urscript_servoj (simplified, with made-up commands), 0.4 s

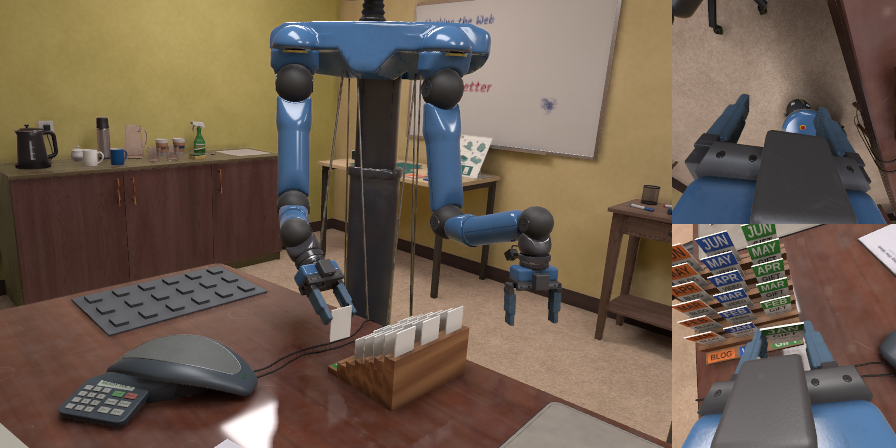R joints -21 12 87 30 -54 -40, 590 82 119, 49 63 -61, 80 -60 3, 53. L joints 42 6 104 0 -104 -20, 384 490 88, 7 7 -99, 38 -93 -4, 94. Torso joints 678. Base. Camera 1621 357 598, -93 -26 -25, -28 96 3
right: servoj([-0.3748, 0.2071, 1.5110, 0.5246, -0.9400, -0.7062])
right: rq_move(111)
left: servoj([0.7321, 0.1056, 1.8161, -0.0031, -1.8176, -0.3478])
left: rq_move(0)
set_torso([0.678])
set_base([0.000, 0.000, 0.0000])

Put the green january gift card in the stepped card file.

right: servoj([-0.4386, 0.3048, 1.3218, 0.5279, -0.8348, -0.8179])
right: rq_move(124)
left: servoj([0.7322, 0.1046, 1.8181, -0.0026, -1.8185, -0.3478])
set_base([0.000, 0.000, -0.0002])
